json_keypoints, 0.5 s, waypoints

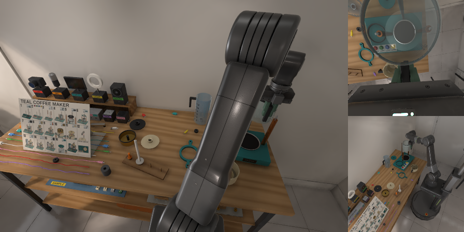R 529 -302 327, 0 0 -100, -10 -100 0, 16. Base. Camera -84 11 780, 76 12 -64, 15 -99 0
{"arm": {"points": [530.0, -302.4, 446.5, 531.2, -284.4, 326.5, 527.8, -320.1, 326.5]}, "base": [0.0, 0.0, 0.000]}

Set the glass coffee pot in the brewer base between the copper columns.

{"arm": {"points": [533.4, -302.8, 313.9, 534.7, -292.8, 193.9, 532.8, -312.7, 193.9]}, "base": [0.0, 0.1, 0.000]}
